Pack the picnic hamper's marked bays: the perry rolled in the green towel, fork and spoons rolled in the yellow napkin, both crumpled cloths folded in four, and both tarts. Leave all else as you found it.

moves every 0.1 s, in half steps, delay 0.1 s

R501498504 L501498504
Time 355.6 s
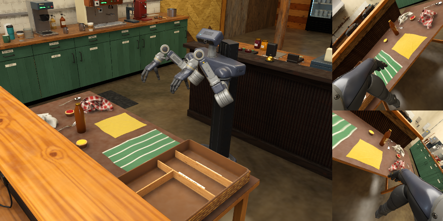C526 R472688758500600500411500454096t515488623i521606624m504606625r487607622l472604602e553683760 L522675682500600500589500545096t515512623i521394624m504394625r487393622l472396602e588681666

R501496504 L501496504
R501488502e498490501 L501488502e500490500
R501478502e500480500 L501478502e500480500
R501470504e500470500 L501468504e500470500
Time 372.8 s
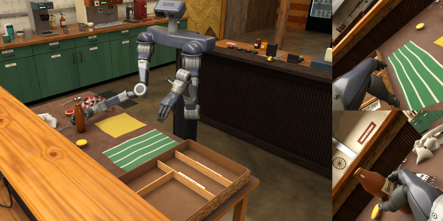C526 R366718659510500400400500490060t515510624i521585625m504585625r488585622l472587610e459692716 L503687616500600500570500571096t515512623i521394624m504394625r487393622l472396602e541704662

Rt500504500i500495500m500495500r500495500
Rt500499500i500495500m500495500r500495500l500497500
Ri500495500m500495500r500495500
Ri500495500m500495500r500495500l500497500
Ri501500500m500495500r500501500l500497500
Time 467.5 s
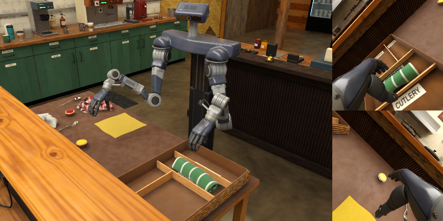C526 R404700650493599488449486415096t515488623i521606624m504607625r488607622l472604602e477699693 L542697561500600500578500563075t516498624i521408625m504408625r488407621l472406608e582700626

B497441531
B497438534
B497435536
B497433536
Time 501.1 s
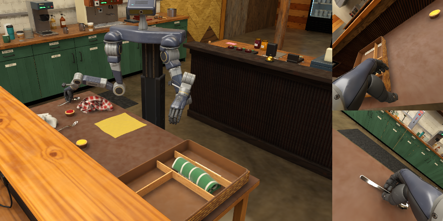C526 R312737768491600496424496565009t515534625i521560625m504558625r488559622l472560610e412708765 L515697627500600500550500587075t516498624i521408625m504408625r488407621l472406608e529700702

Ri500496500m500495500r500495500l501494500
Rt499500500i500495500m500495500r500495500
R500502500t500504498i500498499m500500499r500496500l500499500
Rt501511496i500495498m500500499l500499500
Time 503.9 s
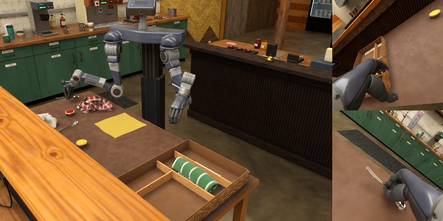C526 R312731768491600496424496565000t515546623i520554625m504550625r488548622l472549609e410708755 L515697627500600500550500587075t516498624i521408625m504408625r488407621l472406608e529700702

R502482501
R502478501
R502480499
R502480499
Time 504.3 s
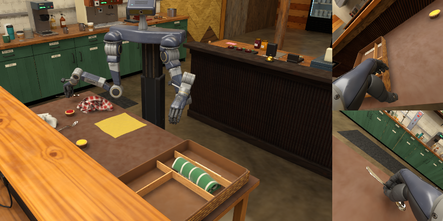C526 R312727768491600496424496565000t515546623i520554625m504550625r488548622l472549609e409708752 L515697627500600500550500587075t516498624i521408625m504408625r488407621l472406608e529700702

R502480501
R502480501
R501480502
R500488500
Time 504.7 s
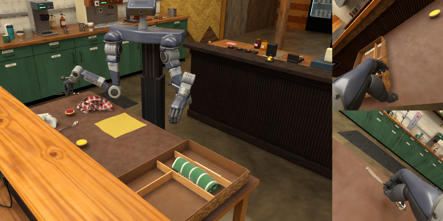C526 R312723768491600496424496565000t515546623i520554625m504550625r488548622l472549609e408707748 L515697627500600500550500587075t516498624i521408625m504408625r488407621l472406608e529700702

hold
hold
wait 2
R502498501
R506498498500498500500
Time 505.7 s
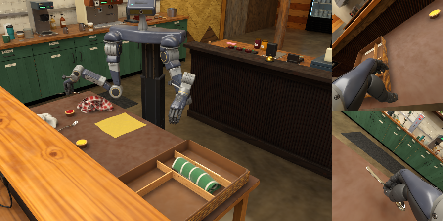C526 R314721766491600496421496561000t515546623i520554625m504550625r488548622l472549609e409708751 L515697627500600500550500587075t516498624i521408625m504408625r488407621l472406608e529700702

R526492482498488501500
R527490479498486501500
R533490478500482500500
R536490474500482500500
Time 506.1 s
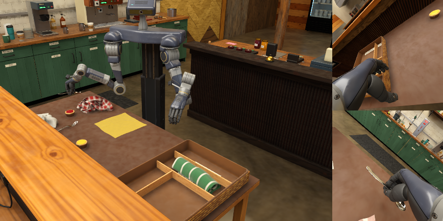C526 R320719761492599494415496553000t515546623i520554625m504550625r488548622l472549609e412708769 L515697627500600500550500587075t516498624i521408625m504408625r488407621l472406608e529700702

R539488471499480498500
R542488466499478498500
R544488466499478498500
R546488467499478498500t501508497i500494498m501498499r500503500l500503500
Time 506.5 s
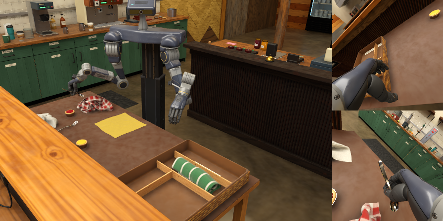C526 R329717754493600494408496539000t515546623i520554625m504550625r488548622l472549609e413704788 L515697627500600500550500587075t516498624i521408625m504408625r488407621l472406608e529700702

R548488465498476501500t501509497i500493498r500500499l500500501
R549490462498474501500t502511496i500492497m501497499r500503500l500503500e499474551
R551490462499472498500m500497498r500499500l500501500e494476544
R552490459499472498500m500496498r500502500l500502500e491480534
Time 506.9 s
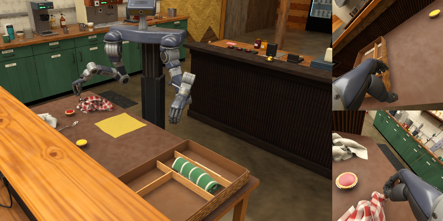C526 R340714746494600492402496521000t515546623i521554625m504550625r488550622l473551609e413699799 L515697627500600500550500587075t516498624i521408625m504408625r488407621l472406608e529700702

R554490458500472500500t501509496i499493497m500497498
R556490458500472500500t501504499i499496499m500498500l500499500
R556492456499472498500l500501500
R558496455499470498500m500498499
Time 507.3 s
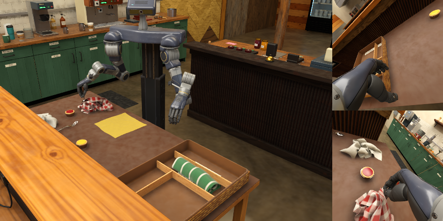C526 R353712736496600492400496499000t515545623i521555626m504551625r487551621l473552609e411695806 L515697627500600500550500587075t516498624i521408625m504408625r488407621l472406608e529700702

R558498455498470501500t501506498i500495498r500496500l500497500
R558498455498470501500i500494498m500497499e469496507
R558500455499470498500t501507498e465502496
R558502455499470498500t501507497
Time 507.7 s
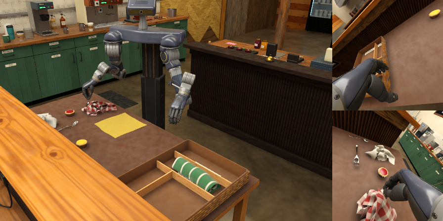C526 R366712725498600491403496476000t515545624i522554626m504550625r487548622l472550609e405694808 L515697627500600500550500587075t516498624i521408625m504408625r488407621l472406608e529700702

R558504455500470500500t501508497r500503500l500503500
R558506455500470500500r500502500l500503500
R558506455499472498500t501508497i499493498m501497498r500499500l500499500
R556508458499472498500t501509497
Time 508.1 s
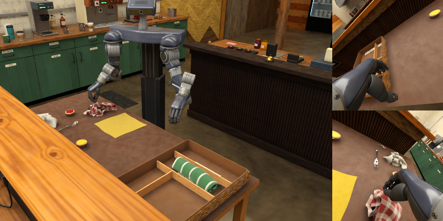C526 R379713715501600491411496454000t515545624i522554626m504550626r487549621l473552609e399696804 L515697627500600500550500587075t516498624i521408625m504408625r488407621l472406608e529700702

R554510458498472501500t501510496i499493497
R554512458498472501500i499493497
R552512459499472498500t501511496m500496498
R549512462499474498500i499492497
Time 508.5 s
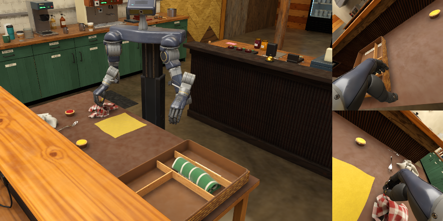C526 R391715705502600491423496436000t515546623i521554626m504550625r488546621l473549609e396700797 L515697627500600500550500587075t516498624i521408625m504408625r488407621l472406608e529700702

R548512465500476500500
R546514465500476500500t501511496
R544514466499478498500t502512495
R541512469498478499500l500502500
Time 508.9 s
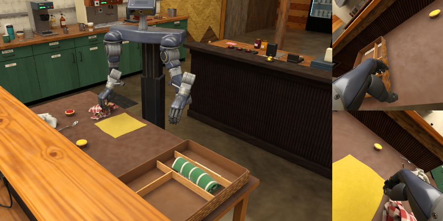C526 R402718696504600492437497423000t515546624i521554626m504550625r488546621l473549609e397703790 L515697627500600500550500587075t516498624i521408625m504408625r488407621l472406608e529700702

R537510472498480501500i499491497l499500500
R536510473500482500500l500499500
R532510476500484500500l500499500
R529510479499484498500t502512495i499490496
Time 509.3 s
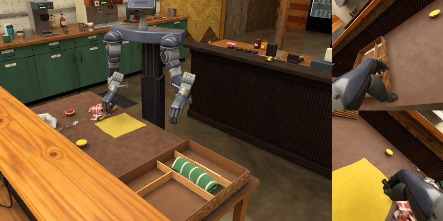C526 R411721689505600493450496414000t515547623i521554626m504550626r488546621l473549609e398705783 L515697627500600500550500587075t516498624i521408625m504408625r488407621l472406608e529700702

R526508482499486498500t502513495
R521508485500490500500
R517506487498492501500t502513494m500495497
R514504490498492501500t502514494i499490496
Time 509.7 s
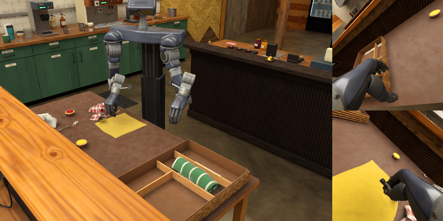C526 R416723685506600493457497410000t515547623i521554626m504550626r488545620l473549609e399706780 L515697627500600500550500587075t516498624i521408625m504408625r488407621l472406608e529700702

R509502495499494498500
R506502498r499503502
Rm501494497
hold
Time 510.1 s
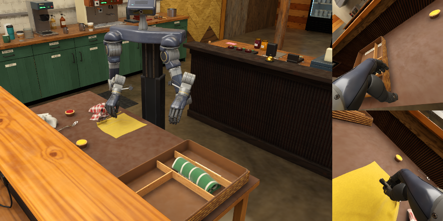C526 R418724684507600493460497408000t515547623i522554626m503551625r488544620l473549609e400707779 L515697627500600500550500587075t516498624i521408625m504408625r488407621l472406608e529700702

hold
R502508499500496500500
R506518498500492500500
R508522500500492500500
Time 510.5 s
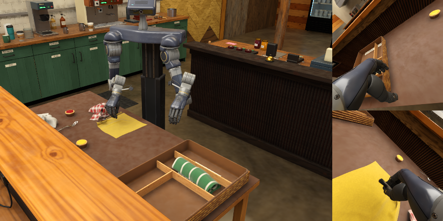C526 R419725683507600494462497408000t515547623i522554626m504551626r488544620l473549609e400707779 L515697627500600500550500587075t516498624i521408625m504408625r488407621l472406608e529700702

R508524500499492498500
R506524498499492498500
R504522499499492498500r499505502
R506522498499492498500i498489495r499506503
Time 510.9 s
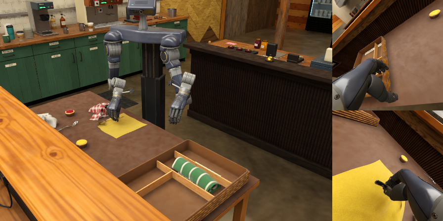C526 R420730683507600494468497405000t515547623i522555626m504551626r488542620l473549609e399706780 L515697627500600500550500587075t516498624i521408625m504408625r488407621l472406608e529700702

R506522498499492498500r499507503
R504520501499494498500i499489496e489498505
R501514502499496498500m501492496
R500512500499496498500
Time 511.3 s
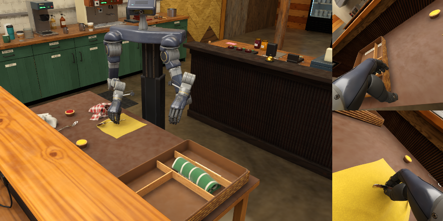C526 R422735682507600495473497404000t514547623i521554626m504552626r488543620l473549609e398706781 L515697627500600500550500587075t516498624i521408625m504408625r488407621l472406608e529700702

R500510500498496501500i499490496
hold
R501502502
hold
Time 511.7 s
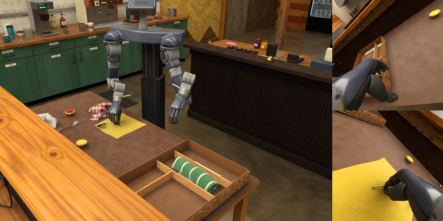C526 R422736682507600494475496403000t514547623i522554626m504551626r488545621l473549609e397705782 L515697627500600500550500587075t516498624i521408625m504408625r488407621l472406608e529700702

hold
Rt502510496i499493497m500495498r499503501
Rt501503499i500498499m500498499r500501500
Rt500499500i500501500m500501500l500501500
Rt500498500i500502500m500502500r500503500l500503500
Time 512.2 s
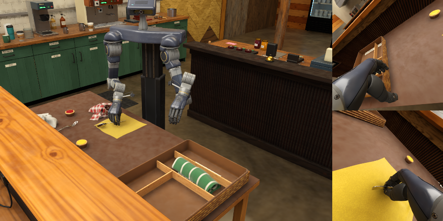C526 R422737682507600494475496403000t514546623i522555626m504552626r488544620l473549609e397705782 L515697627500600500550500587075t516498624i521408625m504408625r488407621l472406608e529700702

Rt500497500i500503500m500503500r500505501l500504500
Rt500496500i500504500m500504500l500505500
Rt500486501i500510500m500514500r499518501l499515500
Rt500483501i499511500m501514499r499524500
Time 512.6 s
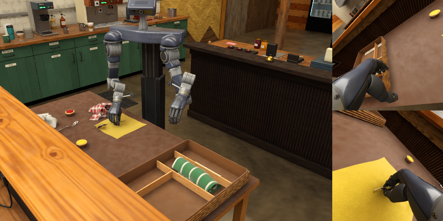C526 R422737682507600494475496403001t514542623i522559626m504557626r488549621l473554609e397705782 L515697627500600500550500587075t516498624i521408625m504408625r488407621l472406608e529700702

Ri499508500m501515498r499523500l500509500
Rt501492500r501516499l500507500
Rr501510500
Rm499499500r500501501
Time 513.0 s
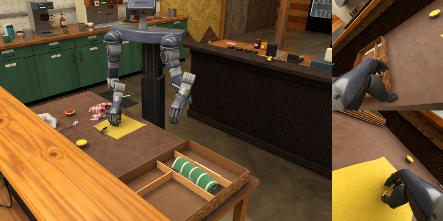C526 R422737682507600494475496403031t515526624i521569626m505575624r488575620l472569609e397705782 L515697627500600500550500587075t516498624i521408625m504408625r488407621l472406608e529700702

Rm499497500r500500501
Rt500501500i500499499m499503500r500501501
Rt500508499i500495499m500501501r500495501
Rt501514497i500493498m500499500r500494500
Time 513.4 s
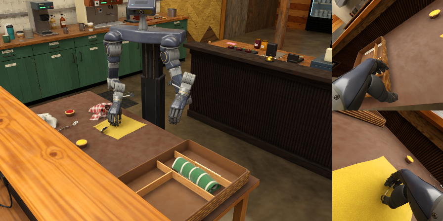C526 R422737682507600494475496403030t515526624i521568625m504576625r488576621l472570609e397705782 L515697627500600500550500587075t516498624i521408625m504408625r488407621l472406608e529700702

R499498502t502520494i500490497m500495499r500494500
R497492503t501512496i500494498m500495499
R492486502t500501500i499500500m500498500
R492482502t499495502i500501501r500495500l500496500
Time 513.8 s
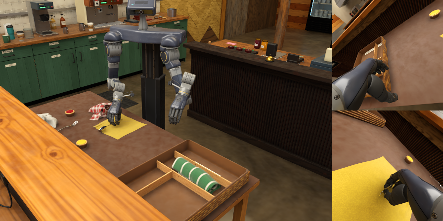C526 R421736682507600494475496403006t516544619i521558623m504572624r488569622l472570609e397705782 L515697627500600500550500587075t516498624i521408625m504408625r488407621l472406608e529700702

R492482502t499493503i500501502l500495500
R492484502t499484504i500508502m500496501r500501500l500501500
R493486504m500497501r500504500
R495490504
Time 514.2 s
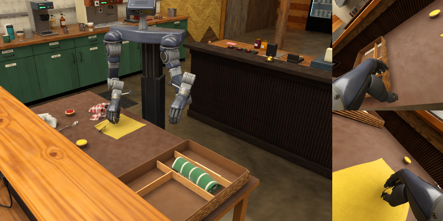C526 R420732682507600494475496403024t515529624i521566625m504570626r487567622l472569609e398706782 L515697627500600500550500587075t516498624i521408625m504408625r488407621l472406608e529700702

Rm500498500
Rt500499500
Rr500502500
Rm499499499
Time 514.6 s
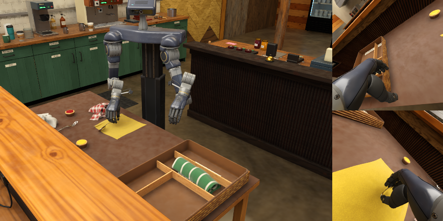C526 R419731682507600494475496403028t515526625i521568625m504569626r487568621l472570609e398706782 L515697627500600500550500587075t516498624i521408625m504408625r488407621l472406608e529700702

hold
hold
Rm500499500
hold
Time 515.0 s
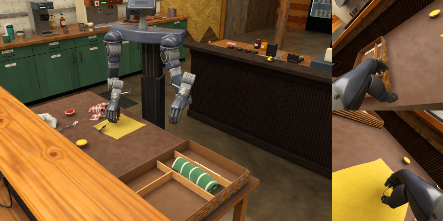C526 R419731682507600494475496403028t515526625i521568625m504569625r487569621l472570609e398706782 L515697627500600500550500587075t516498624i521408625m504408625r488407621l472406608e529700702

hold
Rr500501501
R499496502
R499488502
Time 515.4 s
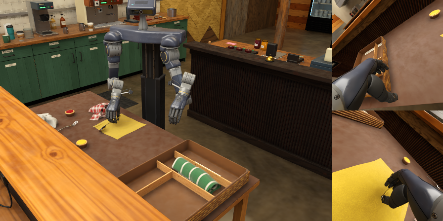C526 R419731682507600494475496403028t515526625i521568625m504569625r487569622l472570609e398706782 L515697627500600500550500587075t516498624i521408625m504408625r488407621l472406608e529700702

R501480502
R501478502
R499482502r501500500
hold
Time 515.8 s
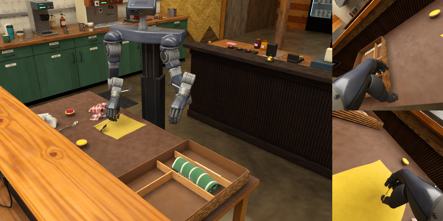C526 R419727682507600494475496403027t515526625i521568625m504568625r487570622l472570609e399706781 L515697627500600500550500587075t516498624i521408625m504408625r488407621l472406608e529700702

hold
Rr500500499
R501500502
R501504502
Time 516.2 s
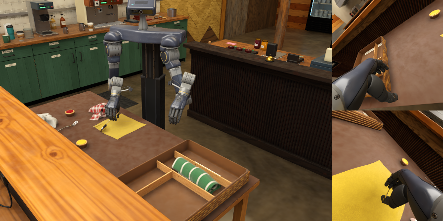C526 R419727682507600494475496403027t515526625i521568625m504568625r488569621l472570609e399706780 L515697627500600500550500587075t516498624i521408625m504408625r488407621l472406608e529700702

R501514502
R501522504
R501522504
R499522504r499500501
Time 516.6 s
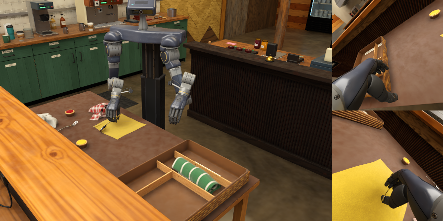C526 R420731682507600494475496403027t515525625i521568625m504568625r488569621l472570609e398706782 L515697627500600500550500587075t516498624i521408625m504408625r488407621l472406608e529700702

R499522502
R501518502
R501510504
hold
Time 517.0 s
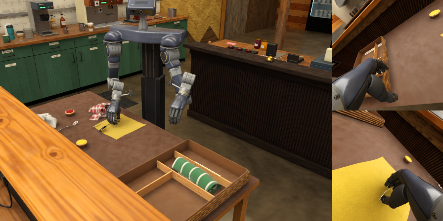C526 R420735683507600494475496403028t515525625i521568625m504568625r487569622l472570609e397705783 L515697627500600500550500587075t516498624i521408625m504408625r488407621l472406608e529700702

Rr501500500
hold
Rt498486499i500513500m500512500r499500500
Rt497479498i500518501m500515502
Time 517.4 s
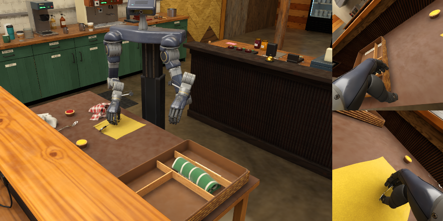C526 R420735683507600494475496403029t514525625i521568625m504569625r487569622l472570609e397705783 L515697627500600500550500587075t516498624i521408625m504408625r488407621l472406608e529700702

Rt498482499i500518501m500518503r499500500
Rt499494500i500514500m500518501
Rt501504501i500511500m500519500r501500500
Rt501507500i500509499m500519498
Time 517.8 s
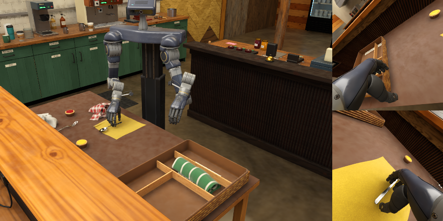C526 R420735683507600494475496403070t512506624i521591626m504593628r486569622l472570609e397705783 L515697627500600500550500587075t516498624i521408625m504408625r488407621l472406608e529700702

Ri500507499m500519497
Rm500519495
Rm500518494
Rt500501500m500515494
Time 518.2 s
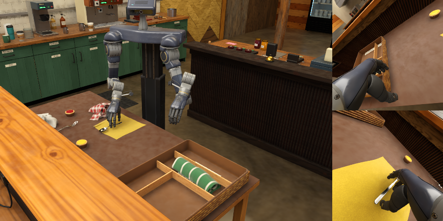C526 R420735683507600494475496403083t513513624i521600625m504621623r487569622l472570609e397705783 L515697627500600500550500587075t516498624i521408625m504408625r488407621l472406608e529700702

Rm500511496
hold
hold
R497490503
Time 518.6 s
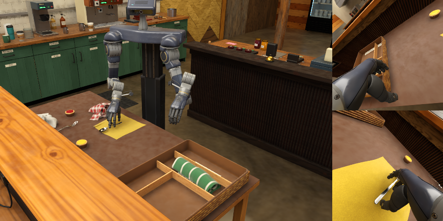C526 R420735683507600494475496403087t513513624i521600625m504632619r487569622l472570609e397705783 L515697627500600500550500587075t516498624i521408625m504408625r488407621l472406608e529700702

R493480504
R493478504
R495478504502502499500
R494478502500514500500
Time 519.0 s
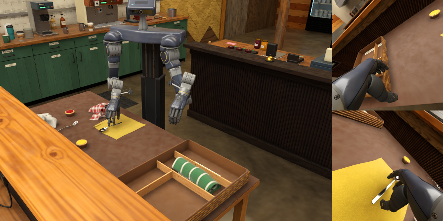C526 R419731683507600494475496403087t513513624i521600625m504632619r487569622l472570609e398705783 L515697627500600500550500587075t516498624i521408625m504408625r488407621l472406608e529700702

R492480500500528500500
R492480500500532500500
R492480500500534500500
R494480500500534500500
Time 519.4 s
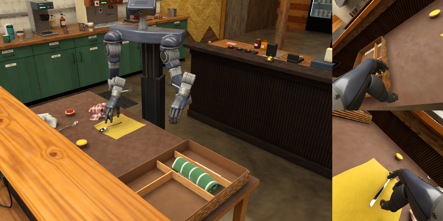C526 R417726683506600493456496411087t513513624i521600625m504632619r487569622l472570609e399706779 L515697627500600500550500587075t516498624i521408625m504408625r488407621l472406608e529700702

R494480500500534500500
R492480500500534500500
R494482502500530500500
R496488501500518500500
